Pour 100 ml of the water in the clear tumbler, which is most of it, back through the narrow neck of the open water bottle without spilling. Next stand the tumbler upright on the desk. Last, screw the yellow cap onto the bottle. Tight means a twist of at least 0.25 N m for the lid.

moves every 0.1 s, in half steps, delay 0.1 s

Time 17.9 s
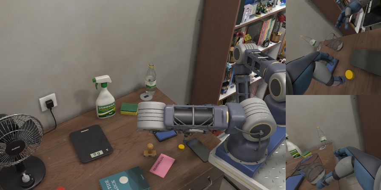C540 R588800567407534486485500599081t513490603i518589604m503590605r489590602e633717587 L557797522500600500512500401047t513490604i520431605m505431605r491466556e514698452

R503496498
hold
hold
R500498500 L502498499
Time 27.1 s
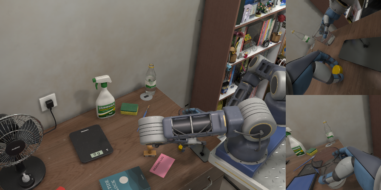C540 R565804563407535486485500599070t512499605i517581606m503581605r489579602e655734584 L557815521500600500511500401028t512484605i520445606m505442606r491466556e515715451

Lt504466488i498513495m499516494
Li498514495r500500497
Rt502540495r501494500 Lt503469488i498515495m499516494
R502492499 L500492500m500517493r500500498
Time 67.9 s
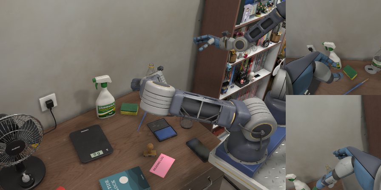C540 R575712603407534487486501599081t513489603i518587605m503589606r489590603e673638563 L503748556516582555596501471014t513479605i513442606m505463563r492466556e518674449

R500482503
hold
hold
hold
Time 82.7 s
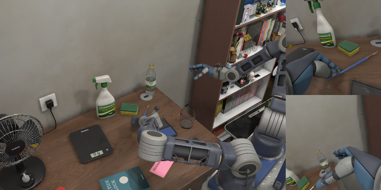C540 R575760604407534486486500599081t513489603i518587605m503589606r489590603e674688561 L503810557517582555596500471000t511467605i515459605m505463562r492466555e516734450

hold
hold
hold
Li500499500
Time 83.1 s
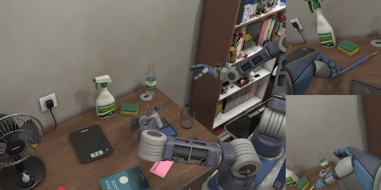C540 R575760604407534486486500599081t513489603i518587605m503589606r489590603e674688561 L503810557517582555596500471000t511467605i515459605m505463562r492466555e516734450

hold
hold
Lt501497499
hold
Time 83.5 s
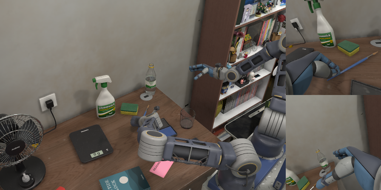C540 R575760604407534486486500599081t513489603i518587605m503589606r489590603e674688561 L503810557517582555596500471000t511467605i515459605m505463562r492466555e516734450

hold
hold
Lt501496499
Lm500500499
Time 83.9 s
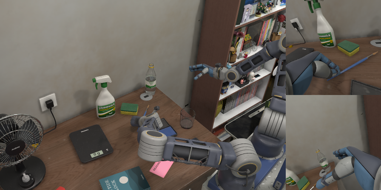C540 R575760604407534486486500599081t513489603i518587605m503589606r489590603e674688561 L503810557517582555596500471000t511467605i515459605m505463562r492466555e516734450

hold
hold
hold
hold
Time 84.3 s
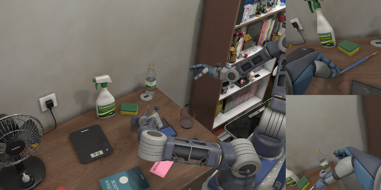C540 R575760604407534486486500599081t513489603i518587605m503589606r489590603e674688561 L503810557517582555596500471000t511467605i515459605m505463561r492466555e516734450

hold
Lt501497499
hold
hold
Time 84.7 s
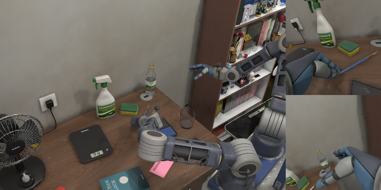C540 R575760604407534486486500599081t513489603i518587605m503589606r489590603e674688561 L503810557517582555596500471000t511467605i515459605m505463561r492466555e516734450

hold
Lt501496499
hold
Lr500500499
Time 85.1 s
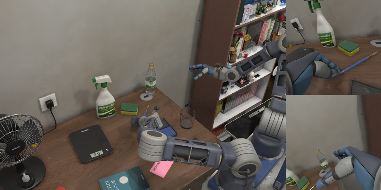C540 R575760604407534486486500599081t513489603i518587605m503589606r489590603e674688561 L503810557517582555596500471000t511467605i515459605m505463561r492466555e516734450

Ri499502499m500494500r500499500
Ri498502499m500474496r500482500
Ri496502499m501454479r501459490
Ri496502499m502455465r502447465
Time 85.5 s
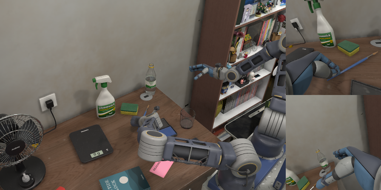C540 R575760604407534486486500599078t513489603i516587605m503574604r489580603e674688561 L503810557517582555596500471000t511467605i515458605m505463561r492466554e516734450

Rm502472462r502462456
Rr502483466
hold
Rm500500496r500499494 Lm500500499
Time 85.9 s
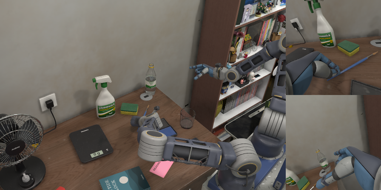C540 R575760604407534486486500599061t513489603i513588604m505537565r491534561e674688561 L503810557517582555596500471000t511467605i515458605m505463561r492466554e516734450

Rr500500496
Rm500500499 Lt501496498
hold
Rt500505501i500495501 Li501499500
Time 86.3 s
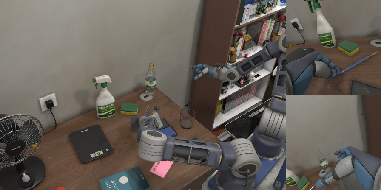C540 R575760604407534486486500599061t513489603i513589604m505537562r492534556e674688561 L503810557517582555596500471000t511467604i515458605m505463560r492466554e516734450

R495500496502498496500t500510499i500489497 Lt500501500i500496501
R484502494506496491500t500511496i500489495 Lt500509500i499488501m500500502r500500501
R470506492509494484500t500513489i500487486 Lt500513500i498483501r500500502
R459510490511492478500t500512488i500489489 Lt501512500m500500502
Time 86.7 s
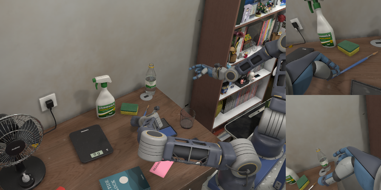C540 R573760603408537486484499599046t513498603i513578603m505537562r492534556e671687560 L503810557517582555596500471000t511468604i515456606m505463560r492466554e516734450

R449512487515490472500t500512490i500490492 Lt501507500i499492499
R444514486518490470500t500511495i501490498 Lt501502500
R442514484518490470500t501509498i502488500
R442514484517490469500t501509500i500497500 Li499500500
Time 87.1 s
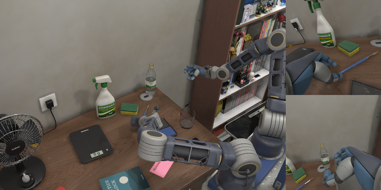C540 R562764601418556484476492597025t513513591i513565592m505537562r492534556e657683558 L503810557517582555596500471014t512479604i514442606m505463562r492466556e516734450

R442516484517488469500t501505498i501496498m500500499r500500498 Lt500499500i499501500
R442516484517488469500t500499500i500497500m501500500r500500499
R442514484517490469500t500502499i501496499
R441514482517490469500t500506498i502489496m500500498r500500499
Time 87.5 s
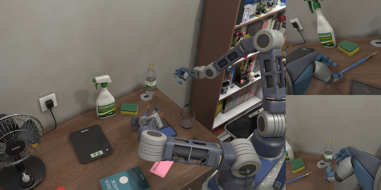C540 R550768598435575486465487593014t514520590i514558591m505537562r492534555e639679553 L503810557517582555596500471013t512479604i513443605m505463562r492466556e516734450

R441516482517488469500t500503500i500499500m499500500r500500501
R442516484518488470500t500501500i500498500
R445520485516484474500t501508498i501495499m500500499r500500499
R450526484514480478500t500500501i499503502m500500501r500501500
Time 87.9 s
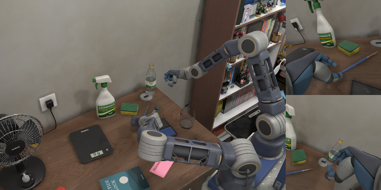C540 R536773595457590493453484587009t514523590i515553590m505537562r492534556e616680543 L503810557517582555596500471013t512478604i513443605m505463562r492466556e516734450

R458536485512474479500r500501500 Lt500499500
R462540485512470482500i499506502r500500501
R464544486509468484500
R464544486507468485500
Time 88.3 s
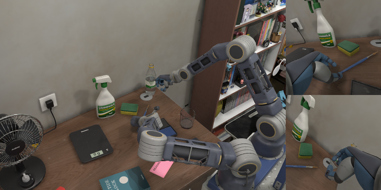C540 R528780592471596494436485576009t514524590i514555592m505537562r492534555e609684544 L503810557517582555596500471012t512478604i513443605m505463562r492466556e516734450

R466542487509468484500
R465542485510468486500
R465542485510468486500
R466544487509468484500
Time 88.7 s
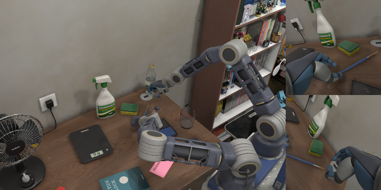C540 R520790589484599495419490557010t514523591i515556592m505537562r492534556e604693551 L503810557517582555596500471012t512478604i513443605m505463562r492466556e516734450

R466544487507468485500
R469544487508470487500
R476544490508476490500
R481546491504484492500
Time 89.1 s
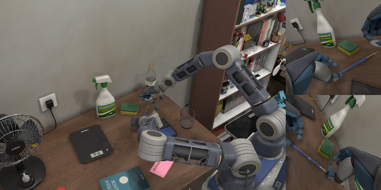C540 R513802587497600499406498534010t514523591i515556592m505537562r492534556e598706558 L503810557517582555596500471012t512478604i513443605m505463562r492466556e516734450

R492546496502492496500
R498540497500496500500
R502528499
R502518499
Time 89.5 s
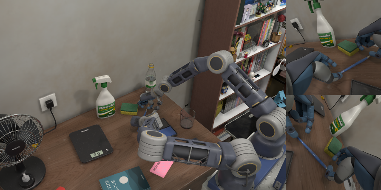C540 R511811586500600500404500528010t514523591i515556592m505537562r492534556e595712559 L503810557517582555596500471012t512478604i513443605m505463562r492466556e516734450

R502508499
hold
hold
hold
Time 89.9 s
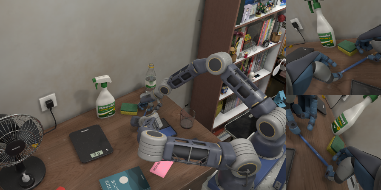C540 R511813586500600500404500528010t514523591i515556592m505537562r492534556e595713560 L503810557517582555596500471012t512478604i513443605m505463562r492466556e516734450

hold
hold
hold
hold
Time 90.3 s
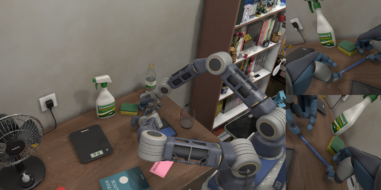C540 R511813586500600500404500528010t514523591i515556592m505537562r492534556e595713560 L503810557517582555596500471012t512478604i513443605m505463562r492466556e516734450

hold
hold
hold
hold
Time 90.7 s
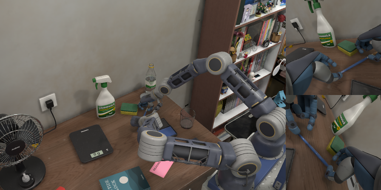C540 R511813586500600500404500528010t514523591i515556592m505537562r492534556e595713560 L503810557517582555596500471012t512478604i513443605m505463562r492466556e516734450

hold
hold
hold
hold
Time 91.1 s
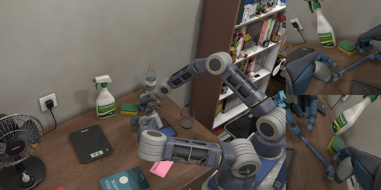C540 R511813586500600500404500528010t514523591i515556592m505537562r492534556e595713560 L503810557517582555596500471012t512478604i513443605m505463562r492466556e516734450

hold
hold
hold
hold
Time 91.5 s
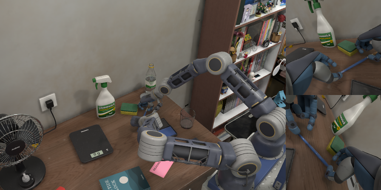C540 R511813586500600500404500528010t514523591i515556592m505537562r492534556e595713560 L503810557517582555596500471012t512478604i513443605m505463562r492466556e516734450

hold
hold
hold
hold
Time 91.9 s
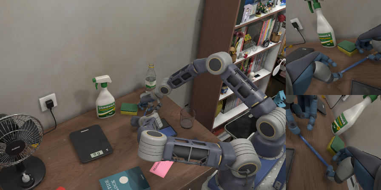C540 R511813586500600500404500528010t514523591i515556592m505537562r492534556e595713560 L503810557517582555596500471012t512478604i513443605m505463562r492466556e516734450

hold
hold
hold
R502500499
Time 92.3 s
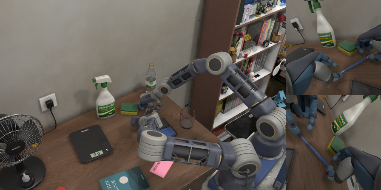C540 R511813586500600500404500528010t514523591i515556592m505537562r492534556e595713560 L503810557517582555596500471012t512478604i513443605m505463562r492466556e516734450

R502504499
R502508499
R500508500
R500508500
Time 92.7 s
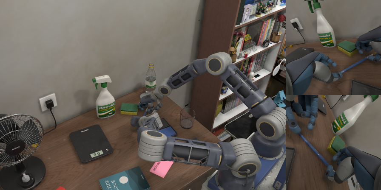C540 R511814586500600500404500528010t514523591i515556592m505537562r492534556e594714560 L503810557517582555596500471012t512478604i513443605m505463562r492466556e516734450

R502510499
R502510499
R502508499
R503506500
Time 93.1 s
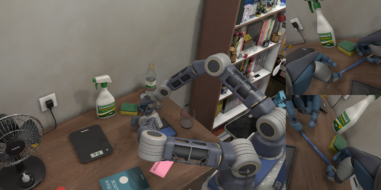C540 R511817586500600500404500528010t514523591i515556592m505537562r492534556e593716560 L503810557517582555596500471012t512478604i513443605m505463562r492466556e516734450

R503506500
R502506499
R502504499
R502504499i499499500
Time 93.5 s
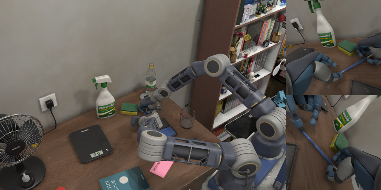C540 R511819586500600500404500528010t514523591i515556592m505537562r492534556e593717560 L503810557517582555596500471012t512478604i513443605m505463562r492466556e516734450

R502504499
R502504499
R502506499
R502508499
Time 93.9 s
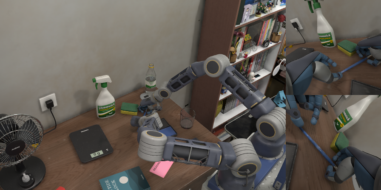C540 R511819586499600500404499528010t514523591i514555591m505537562r492534556e593718561 L503810557517582555596500471012t512478604i513443605m505463562r492466556e516734450

R502498499500500500500
Ri499501501
hold
hold
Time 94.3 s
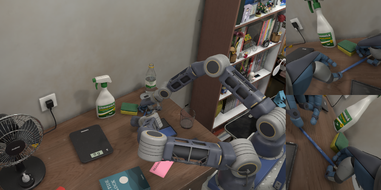C540 R511819586499600500404499528010t514523591i514555592m505537562r492534556e593717561 L503810557517582555596500471012t512478604i513443605m505463562r492466556e516734450

hold
hold
hold
hold
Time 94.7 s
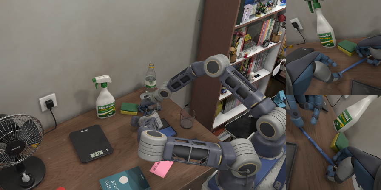C540 R511819586499600500404499528010t514523591i514555592m505537562r492534556e593717561 L503810557517582555596500471012t512478604i513443605m505463562r492466556e516734450

hold
R502500499499500498500t500504500i500497500
Rt501505500i501495500
hold
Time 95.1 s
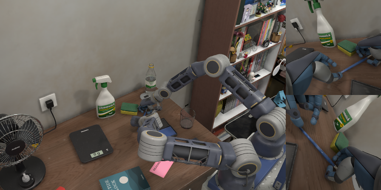C540 R511819586499600500404499528010t514524591i514555592m505537562r492534556e593718561 L503810557517582555596500471012t512478604i513443605m505463562r492466556e516734450

Rt500503500i500495500
Ri500495500
Ri501495500
Rt500496500i501495500
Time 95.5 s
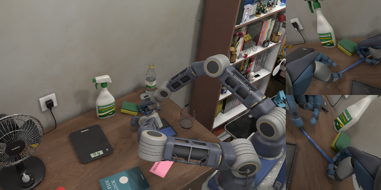C540 R511819586500600500404500528002t515528591i515550592m505537562r492534556e593718561 L503810557517582555596500471012t512478604i513443605m505463562r492466556e516734450

Ri501495500
Rt500501499i500499499
Rt500506498i500498498m500500498r500500498
R502500499m500500497
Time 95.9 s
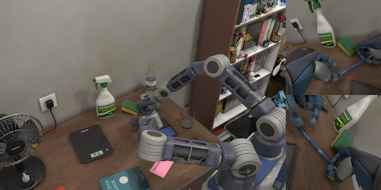C540 R511819586500600500404500528002t514526590i516545591m505537562r492534556e593718561 L503810557517582555596500471012t512478604i513443605m505463562r492466556e516734450

R502500499i500498499r500500497
R502500499t501504499m500500497
R502502499i501497499m500500497r500500498
Rr500500498
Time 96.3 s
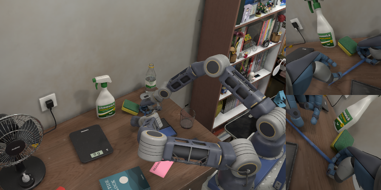C540 R511820586500600500404500528000t514529590i516545591m505537559r492534553e593718561 L503810557517582555596500471012t512478604i513443605m505463562r492466556e516734450

Rm500500497r500500498
hold
Ri500497499m500500498r500500498
hold
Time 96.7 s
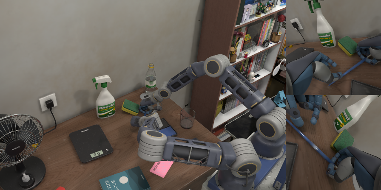C540 R511820586500600500404500528000t515529590i516545591m505537556r492534551e593718561 L503810557517582555596500471012t512478604i513443605m505463562r492466556e516734450

hold
hold
Rm500501499r500501499
hold
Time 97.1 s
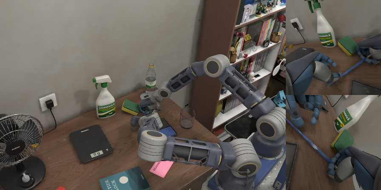C540 R511820586499600500404500528000t514529590i516545591m505537555r492534549e593718561 L503810557517582555596500471012t512478604i513443605m505463562r492466556e516734450

R502500499
R502496499
R502490499
R502484499
